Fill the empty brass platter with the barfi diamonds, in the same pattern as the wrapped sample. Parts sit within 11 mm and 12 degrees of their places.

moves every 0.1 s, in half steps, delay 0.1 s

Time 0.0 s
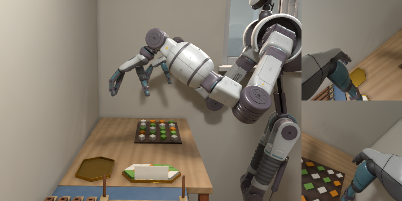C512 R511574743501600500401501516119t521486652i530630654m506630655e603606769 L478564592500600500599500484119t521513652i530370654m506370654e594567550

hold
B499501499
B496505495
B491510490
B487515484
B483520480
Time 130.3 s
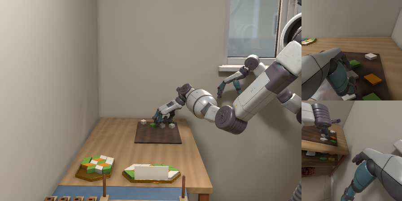C512 R625599752501600499417501556119t521486652i530630654m506630655e731614712 L518636729483592534587498549019t524469633i525415635m509446592e593600616

L502520501499500502500t500495500i501505500
L502518501
Li501505500
Lt500498500i500505501
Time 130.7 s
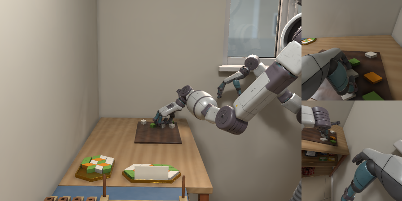C512 R624599752501600499417501556119t521486652i530630654m506630655e731614712 L518638729482593533587499549013t524466634i526419635m509446592e594600617

Lt500501499i500501499
Lt500498498i500503498m500500498
Lt501494497i501505497m500501496
L500496500i501506497
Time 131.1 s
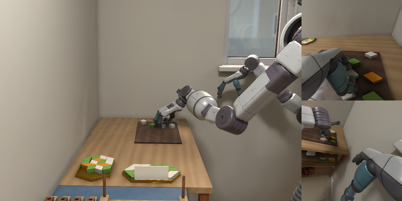C512 R624599752501600499417501556119t521486652i530630654m506630655e731614712 L518638729482593533587499549013t524466633i526420635m509445591e594600617

L500480500t501492497i502508497m500500496
L498464496i501508497m500500496
L489458479500498500500m500500496
L475468455500496500500m500500496
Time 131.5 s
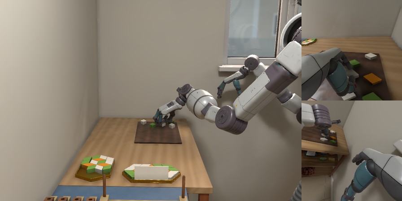C512 R625599752501600499417501556119t521486652i530630654m506630655e731614712 L517632728482592534587500549013t525466633i526420635m509446585e593600616

L459482422500492500500e476508443
L444494397500490500500m500500496e473512425
L434500377500490497500e474514413
L430502369500488497500e479512410
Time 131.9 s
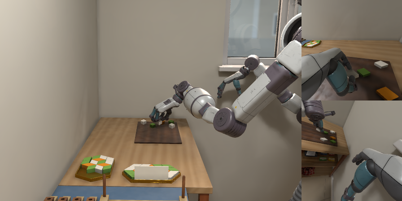C512 R625599752501600499417501556119t521486652i530630654m506630655e731615712 L509630712480592533584500554013t525466633i526420635m509446581e588603602

L429498367500488500500m500499498e479508410
L429500367500488500500e481504411
L428504365498488499500e483502412
L427500363499486502500e483496415
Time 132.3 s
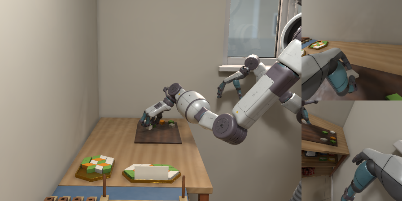C512 R625599752501600499417501556119t521486652i530630654m506630655e731615712 L494630684478592531580498560013t525466633i526420635m509445579e585604583

L427498366499486502500e484492416
L430500366498486499500e486490420
L430500366498488499500e487488423
L429500367500488500500e488486424
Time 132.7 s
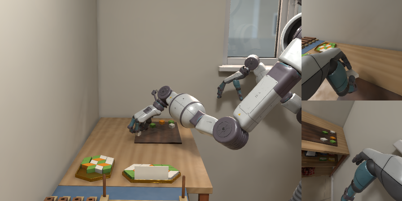C512 R624599752501600499417501556119t521486652i530630654m506630655e731614712 L479630657475593529574499568013t525466633i526420635m509445579e581602567

L429502367500488500500e489484427
L427500366500486500500e489482433
L428498365499486502500e488478437
L430500366499486502500e489476440
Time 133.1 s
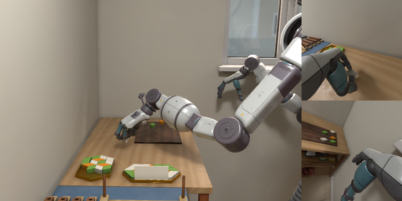C512 R624599752500600499417501556119t521486652i530630654m506630655e731614712 L464630629473593526567498574013t525466633i526420635m509445579e579598553

L428500365499488502500e488474444
L428500365500488500500e486472450
L428498365500488500500e483470454
L429500367500486500500e481470460
